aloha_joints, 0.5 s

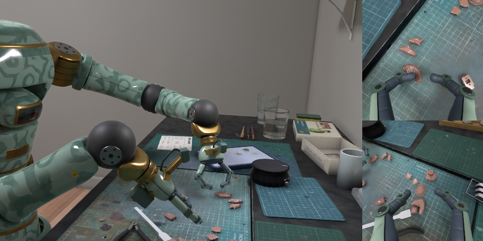R joints 53 19 -27 89 49 -76 76, 554 -62 811, 50 50 -70, 71 -71 0, 33, tips 0 -22 96, 0 22 97. L joints 69 43 -63 89 71 -64 84, 526 137 760, 36 -35 -87, -70 -72 0, 19, tips 0 15 85, 0 -15 85. Torso joints 237. Camera 746 -514 1081, -42 88 -24, 90 43 2
[1.201, 0.753, -1.098, 1.545, 1.234, -1.124, 1.474, 0.22, 0.000, 0.015, 0.085, 0.000, -0.015, 0.085, 0.920, 0.336, -0.468, 1.560, 0.848, -1.324, 1.323, 0.40, 0.000, -0.022, 0.096, 0.000, 0.022, 0.097, 0.237]

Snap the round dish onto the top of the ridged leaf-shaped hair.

[1.175, 0.704, -1.175, 1.896, 1.019, -1.195, 1.888, 0.22, 0.000, 0.015, 0.085, 0.000, -0.015, 0.085, 0.919, 0.336, -0.469, 1.559, 0.848, -1.323, 1.321, 0.40, 0.000, -0.022, 0.096, 0.000, 0.022, 0.097, 0.238]
